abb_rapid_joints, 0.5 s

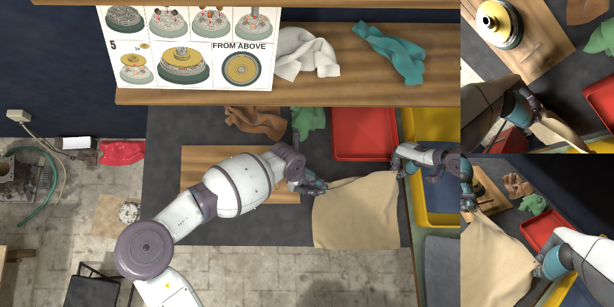R joints 105 40 -84 86 87 -68 12, 784 -128 126, -34 -6 -94, 75 58 -31, 0, tips 16 50 153, 28 62 155, 6 63 155. L joints 125 50 -118 101 124 -56 132, 688 116 129, -1 -91 -41, 25 -40 88, 0, tips 19 -53 153, 30 -65 155, 6 -64 154. Torso joints 452. Base. Camera 458 383 1209, 25 5 -97, 19 -98 0
T_ROB_R: MoveAbsJ [105.5,40.0,-84.5,86.3,86.9,-68.3,11.6], vmax, fine, tool0;
T_ROB_R: g_MoveTo 0.0;
T_ROB_R: Set_thumb [16.5,49.8,153.5];
T_ROB_R: Set_index [28.2,62.0,154.6];
T_ROB_R: Set_middle [5.8,62.8,155.3];
T_ROB_L: MoveAbsJ [125.1,49.7,-118.1,100.6,124.3,-55.6,132.4], vmax, fine, tool0;
T_ROB_L: g_MoveTo 0.0;
T_ROB_L: Set_thumb [19.2,-52.7,152.6];
T_ROB_L: Set_index [29.5,-65.3,155.4];
T_ROB_L: Set_middle [5.6,-64.2,154.3];
Set_torso [451.8];
Set_base [0.0,0.0,0.0];

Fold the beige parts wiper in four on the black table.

T_ROB_R: MoveAbsJ [106.2,45.8,-84.6,96.2,86.4,-69.0,16.0], vmax, fine, tool0;
T_ROB_R: Set_thumb [23.5,74.1,144.6];
T_ROB_R: Set_index [28.5,45.8,148.2];
T_ROB_R: Set_middle [6.6,53.9,150.6];
T_ROB_L: MoveAbsJ [125.6,51.0,-118.8,105.3,122.0,-53.5,135.8], vmax, fine, tool0;
T_ROB_L: Set_thumb [22.1,-61.8,149.7];
T_ROB_L: Set_index [29.0,-56.7,152.4];
T_ROB_L: Set_middle [6.0,-61.2,152.6];
Set_base [0.1,-0.1,0.0];
